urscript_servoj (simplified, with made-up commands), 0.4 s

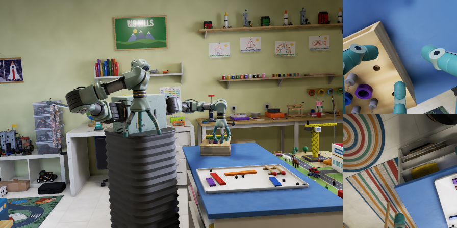R joints 111 51 -85 105 -122 136 96, 443 -275 330, 0 0 -100, 0 100 0, 142, tips 0 -82 147, 71 41 147, -71 41 147. L joints 103 125 -100 121 -133 115 -86, 142 576 121, 2 -2 -100, 71 -70 3, 62, tips 0 39 146, 34 -20 146, -33 -19 146. Torso joints 361. Base. Camera 1598 -1043 557, -77 63 -11, 63 77 -5
right: servoj([1.9337, 0.8905, -1.4781, 1.8318, -2.1352, 2.3777, 1.6786])
right: rq_move(0)
right: set_thumb([0.000, -0.082, 0.147])
right: set_index([0.071, 0.041, 0.147])
right: set_middle([-0.071, 0.041, 0.147])
left: servoj([1.7960, 2.1802, -1.7403, 2.1121, -2.3148, 2.0021, -1.4994])
left: rq_move(144)
left: set_thumb([0.000, 0.039, 0.146])
left: set_index([0.034, -0.020, 0.146])
left: set_middle([-0.033, -0.019, 0.146])
set_torso([0.361])
set_base([0.000, 0.000, 0.0000])

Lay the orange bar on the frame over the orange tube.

right: servoj([1.9316, 0.8919, -1.4764, 1.8353, -2.1351, 2.3759, 1.6815])
left: servoj([1.9999, 1.9009, -2.0324, 2.1911, -2.3295, 1.9350, -1.0049])
left: set_index([0.033, -0.020, 0.146])
left: set_middle([-0.034, -0.019, 0.146])
set_torso([0.362])
